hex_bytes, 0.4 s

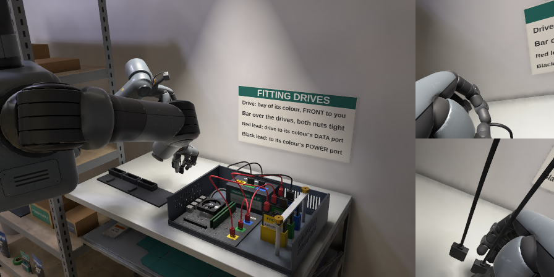R -118 540 1189, -24 95 20, 64 0 77, 26, tips 17 26 124, 25 68 124, 6 68 125, -13 40 67. L -135 334 1204, 31 95 0, -20 7 -98, 0, tips 18 -38 108, 24 -51 109, 6 -45 65, -13 -42 58. Base. Camera 636, -1 34 94, 100 3 0

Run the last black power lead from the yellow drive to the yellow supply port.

8037F680C7FE7E281AC547FF8337FF8057E58008007D5800800800800800800800800800800FFF800800800800800800800800800800800800800800800
